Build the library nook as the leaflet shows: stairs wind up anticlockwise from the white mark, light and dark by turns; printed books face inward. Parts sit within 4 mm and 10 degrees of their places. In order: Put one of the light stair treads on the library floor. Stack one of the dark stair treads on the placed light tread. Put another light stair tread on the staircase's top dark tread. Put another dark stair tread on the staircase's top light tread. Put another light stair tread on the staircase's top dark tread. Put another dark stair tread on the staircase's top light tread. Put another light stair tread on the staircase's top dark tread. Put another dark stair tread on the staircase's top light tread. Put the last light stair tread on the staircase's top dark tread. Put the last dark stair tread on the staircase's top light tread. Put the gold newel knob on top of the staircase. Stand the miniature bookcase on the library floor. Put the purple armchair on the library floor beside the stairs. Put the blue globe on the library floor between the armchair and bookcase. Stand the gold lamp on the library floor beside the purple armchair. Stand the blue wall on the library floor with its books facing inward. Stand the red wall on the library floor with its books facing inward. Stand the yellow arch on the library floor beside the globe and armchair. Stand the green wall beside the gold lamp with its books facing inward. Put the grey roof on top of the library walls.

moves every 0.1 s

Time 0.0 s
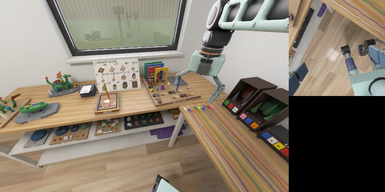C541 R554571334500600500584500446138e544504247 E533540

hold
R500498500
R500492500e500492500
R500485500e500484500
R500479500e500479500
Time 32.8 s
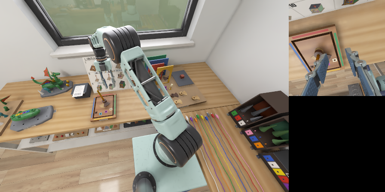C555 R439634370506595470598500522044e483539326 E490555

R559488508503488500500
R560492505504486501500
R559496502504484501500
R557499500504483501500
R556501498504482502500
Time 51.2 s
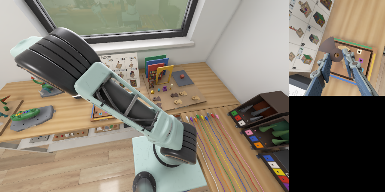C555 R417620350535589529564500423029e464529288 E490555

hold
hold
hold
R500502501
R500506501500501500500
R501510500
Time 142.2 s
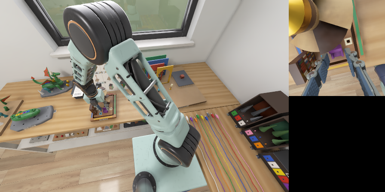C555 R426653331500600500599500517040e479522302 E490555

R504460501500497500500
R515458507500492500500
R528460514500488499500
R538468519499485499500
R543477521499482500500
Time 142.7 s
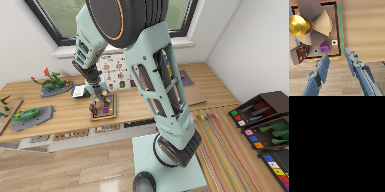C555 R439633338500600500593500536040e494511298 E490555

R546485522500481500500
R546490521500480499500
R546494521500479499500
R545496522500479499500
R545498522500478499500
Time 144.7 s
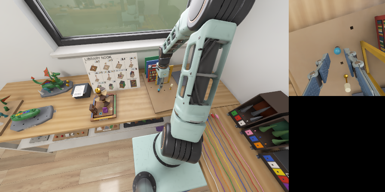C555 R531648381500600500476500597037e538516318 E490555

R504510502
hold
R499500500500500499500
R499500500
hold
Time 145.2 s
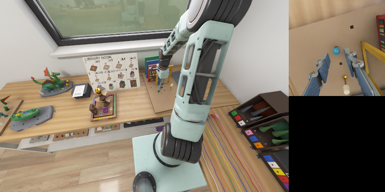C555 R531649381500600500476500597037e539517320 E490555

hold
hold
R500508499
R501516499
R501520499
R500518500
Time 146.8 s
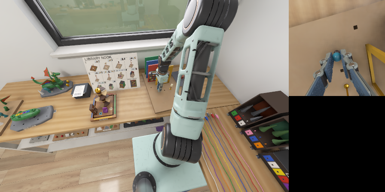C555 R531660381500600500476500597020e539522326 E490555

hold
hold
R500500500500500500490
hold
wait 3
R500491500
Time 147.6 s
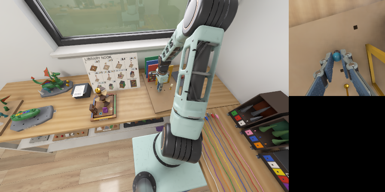C555 R531660381500600500476500597020e539522326 E490555

R498481498
R489472488
R478469476
R466471467
R458476461499501500500
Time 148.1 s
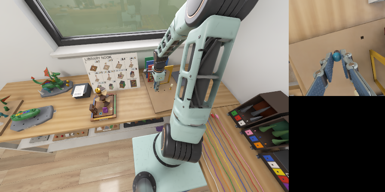C555 R520645370501600501476499597020e534512313 E490555

R452481460
R449484461499501500500
R447487463499501500500
R446489465499502500500
R444491467
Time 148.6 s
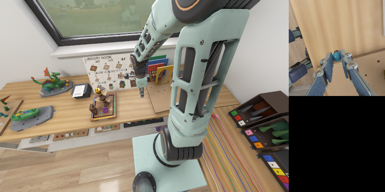C555 R492637349502600500479500598020e523504298 E490555

R442493469499501501500
R440495472499501501500
R439497474499501500500
R439500477499502500500
R438502479
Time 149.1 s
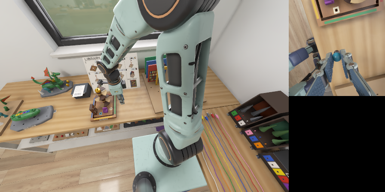C555 R459635335502600499481501598020e512505297 E490555

R437505482500501501500
R437509485500501501500
R437515488
R439520491500501501500
R448528494
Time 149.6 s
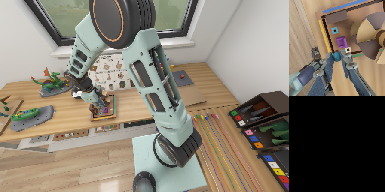C555 R426643328503600499483502598020e491516306 E490555

R459534497
R475532500
R489524501501501501500
R498512501
R501504501
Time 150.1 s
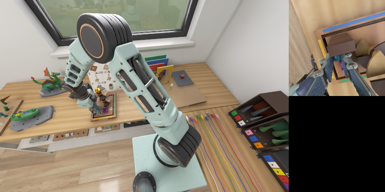C555 R416655327502600499484501599020e478527310 E490555

R501500501
hold
hold
R500502500501499502500
R500504500501499503500
R500506501501500502500
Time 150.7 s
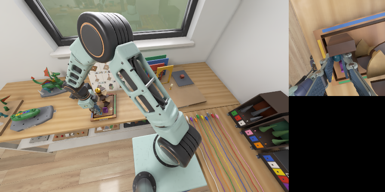C555 R416656327500600500483500599020e479527310 E490555

R500509501
R500510500
R501512499
R501513500
R502512500
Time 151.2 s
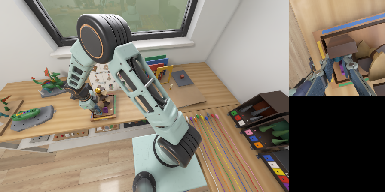C555 R415658327498600501483499599020e478528310 E490555

hold
hold
R502501501
R502495502
R500494501498500501500
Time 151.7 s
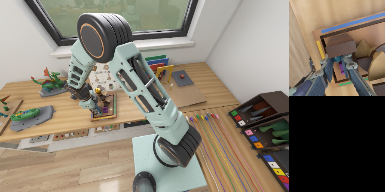C555 R416657327499600501483499599019e479527310 E490555

R499497499497500502500
R500501500497500502500
R500501500497500502500
R500500500
hold
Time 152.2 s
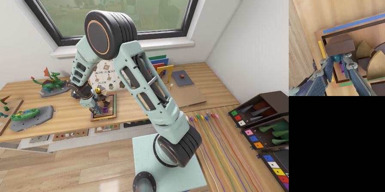C555 R416657327496600496483503599019e481527313 E490555

hold
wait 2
R500501500499500499500
R500503500499500497500
R500506500
R500508500
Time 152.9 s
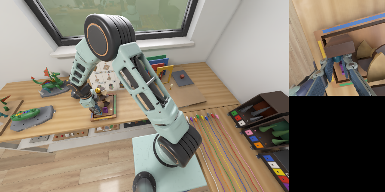C555 R416658327498600495483505598019e480529313 E490555

R501509501
R500509501
hold
hold
R500503500500500500515
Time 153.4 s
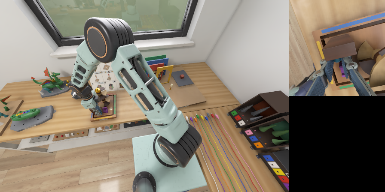C555 R416660328498600495483505598019e479530314 E490555

hold
R500502500
hold
hold
hold
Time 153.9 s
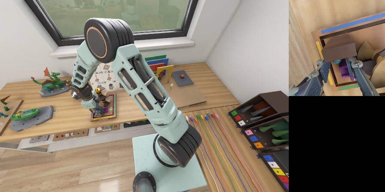C555 R416661327498600495483505598035e479531314 E490555

R500487500
R501473500
R506465500
R516465500
R535471503499500501500
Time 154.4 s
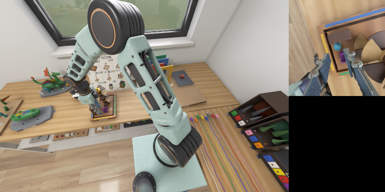C555 R421646327498600495483504598035e486523311 E490555

R554479507499499502500
R564485511499499502500
R565488513500499502500
R563491514500499502500
R564492516500499502500
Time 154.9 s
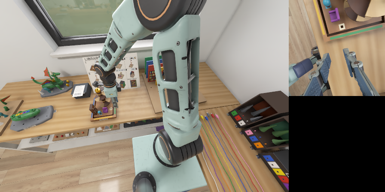C555 R455639334493600495481503598035e510508304 E490555

R563493518499499502500
R563493520499499502500
R562494521500499502500
R561495522500499502500
R562496524500499502500
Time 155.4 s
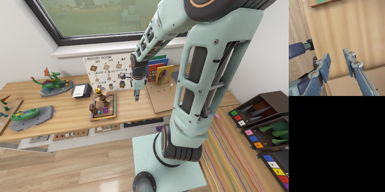C555 R489636346487599495480503598035e528503297 E490555

R561497526500499502500
R560498527500499502500
R559499528500499502500
R560499531500499502500
R559500531500499502500
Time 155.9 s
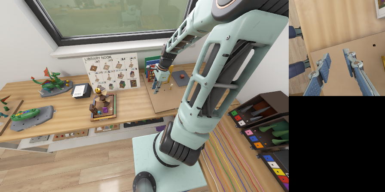C555 R522635361482598494478502597035e541506300 E490555

R557502532500499502500
R556503534501499502500
R555505536501499502500
R554507537500499502500
R548512536
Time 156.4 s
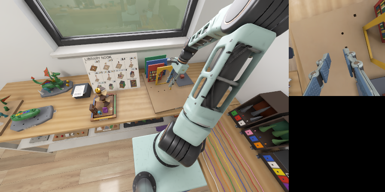C555 R551637380477597493476501597035e557516312 E490555

R541516533501500500500
R526518524501500500500
R513517514501500500500
R503510506
R500503501
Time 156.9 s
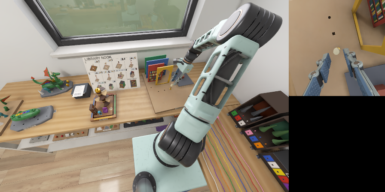C555 R562645389477597494475500597035e566528321 E490555

hold
hold
R498507500
R496515499
R495519499
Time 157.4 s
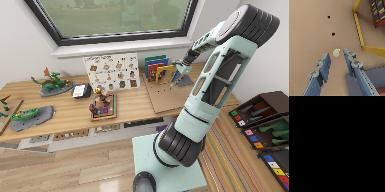C555 R561649388477597494476500597035e566529322 E490555

R496518499
R497515499
R497511499
R498506499
hold
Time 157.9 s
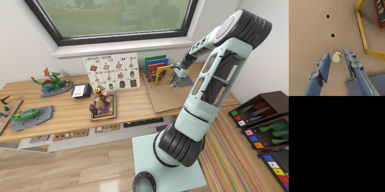C555 R559655388477597494476500597035e566531324 E490555

hold
R500500500500500500475
hold
hold
hold
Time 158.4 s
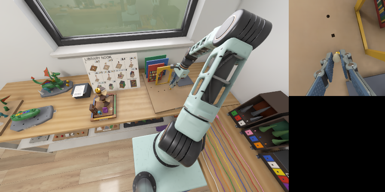C555 R559655388477597494476500597017e566531324 E490555

hold
hold
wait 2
R500491500
R498481499
R486473494
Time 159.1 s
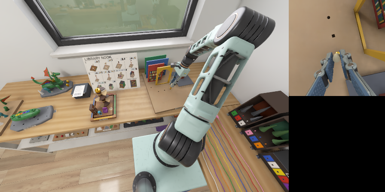C555 R559651388477597494476500597017e565529323 E490555

R472471488
R456475482500501500500
R445482478
R440487476
R440490476499501501500
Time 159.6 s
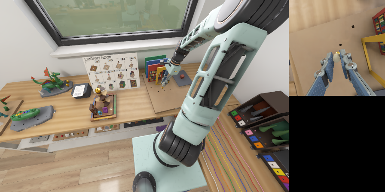C555 R535639378477597495476499597017e553516313 E490555

R441493476
R439495475499501500500
R439496475500501500500
R438497476500501501500
R439499476500501501500
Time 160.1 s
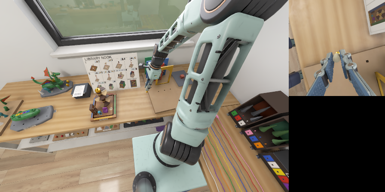C555 R502636365477597495479500598017e539509307 E490555

R440500476499501500500
R439501476500502500500
R439503475
R440505476500501501500
R440506476
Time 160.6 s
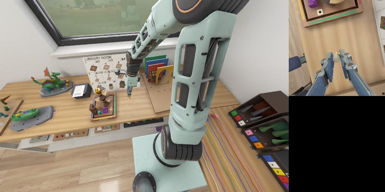C555 R469638351478597496481500598017e525508307 E490555

R440509477500501501500
R441512477
R446516479500501501500
R453519482
R469521487
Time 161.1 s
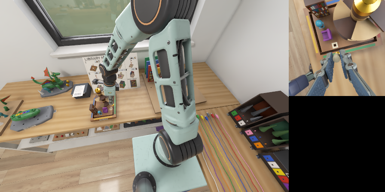C555 R439645339477597496483500598017e507513311 E490555

R484519493
R495510498
hold
R501500501
hold
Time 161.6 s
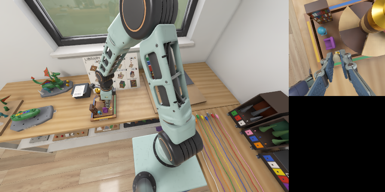C555 R434650338476597496483500598017e502516313 E490555

hold
hold
R501502501
R500505501
R500509500
R500510499
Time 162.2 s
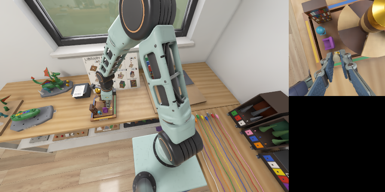C555 R434652338476597496483500598017e501517315 E490555

R501509500
R500504500
hold
hold
R500502500500500499514
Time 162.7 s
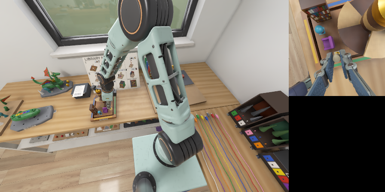C555 R435654338476597496483500598017e501518316 E490555

hold
hold
hold
hold
hold
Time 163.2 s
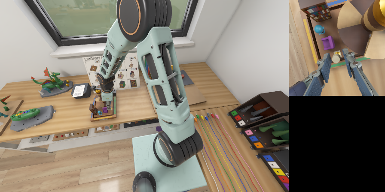C555 R435655338477597496483500598031e500519315 E490555

hold
hold
R500499500
R500496500e500496499
R500489500e500489499
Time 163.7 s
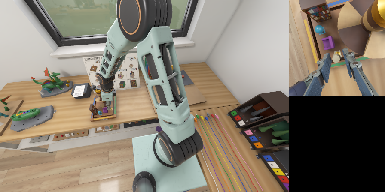C555 R435654338477597496483500598031e500519315 E490555

R500481500e500482499
R500475500e502477498
R500474500e502476498
R500477500e501478499
R500481500e499480500
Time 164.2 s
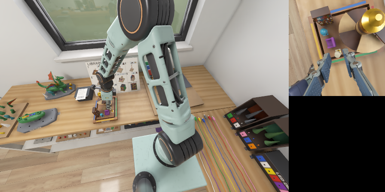C555 R435653338477597496483500599031e501518314 E490555

R500481500e499480500
R500480500e500480501
R500482500e499481502
R500488500e497485503
Re498492502
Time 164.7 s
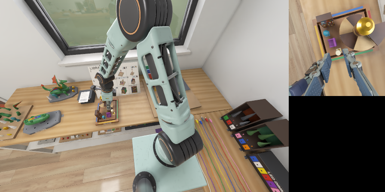C555 R435654338477597496483500598031e500519315 E490555

R500500500
hold
hold
hold
R509492505500505500500
R519485511500511500500
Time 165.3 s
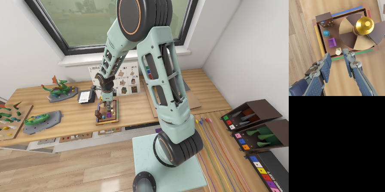C555 R436654338477597496485500599031e501517314 E490555

R528482519500517499500
R531482525500522498500
R530484528500525498500
R530486528499527497500
R529488529499528497500
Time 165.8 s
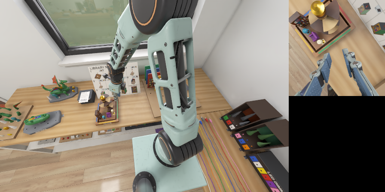C555 R452644352480598505527500596031e508511307 E490555

R526489528499527498500
R526489527499528498500
R525490527499529497500
R524491526499529497500
R524492526499529498497
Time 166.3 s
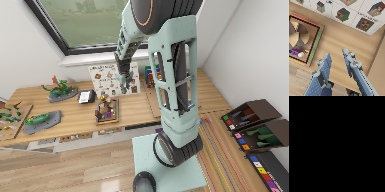C555 R466639366488599511572501569031e508509305 E490555

R524493526499529498500
R523493526498530498500
R522493526498530499500
R523493526499530499500
R524494526498530499500
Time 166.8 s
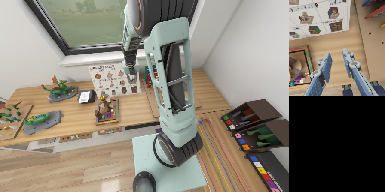C555 R479635380497599511598500520028e505512308 E490555

R523494526498530499500
R523495526498529500497
R522495526498529500500
R523496527498529500500
R523496527499529500500
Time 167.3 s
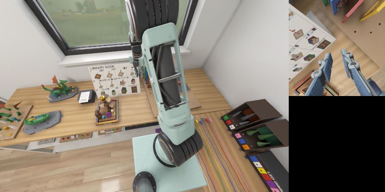C555 R491632395503600506594500465025e503518316 E490555

R524497528499529501500
R525497529499528501500
R526498530499528501500
R526499531499528502500
R526501532499526502500
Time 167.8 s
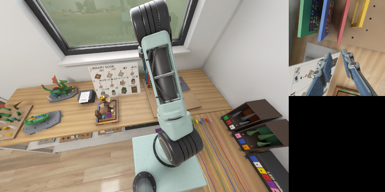C555 R505631410502600502562500422025e505528328 E490555

R527504533499525501500
R526510532500523501500
R523514528501520501500
R516515519501514501500
R507514510501508501500
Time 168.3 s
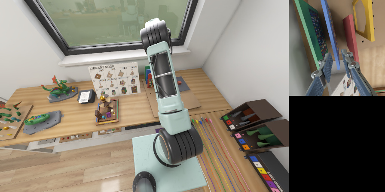C555 R517636425500600500528499404025e510543341 E490555

R502509503
R500503501501501500500
R500500500
R500500500500500500500
hold
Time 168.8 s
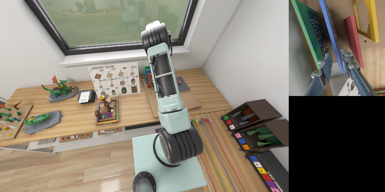C555 R518638426500600500524500403025e511544342 E490555

hold
R500508500
R500515500
R500520500
R500519500
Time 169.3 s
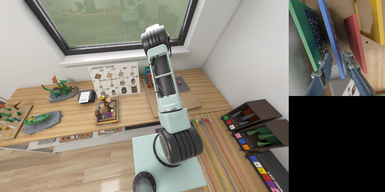C555 R518645426500600500524500403025e511547343 E490555

R500515499
R500511499
R500506500501500500500
hold
hold
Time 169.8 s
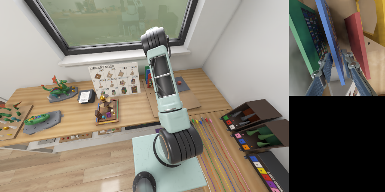C555 R518649426500600501524501403025e510548344 E490555

R500500500500500500475
hold
hold
hold
hold
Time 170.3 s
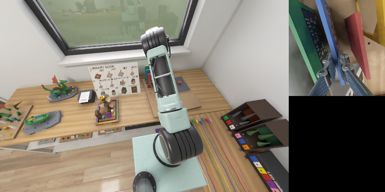C555 R518649426500600501524501403007e510548344 E490555

hold
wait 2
R501490500
R501480500
R500469500
R498464499
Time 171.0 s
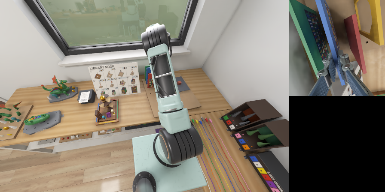C555 R518642426500600501524501403007e511545342 E490555

R493459495500498500500
R486458490500495500500
R476457483500491500500
R468456479500488500500e484474476
R463458477499487499500e484477475
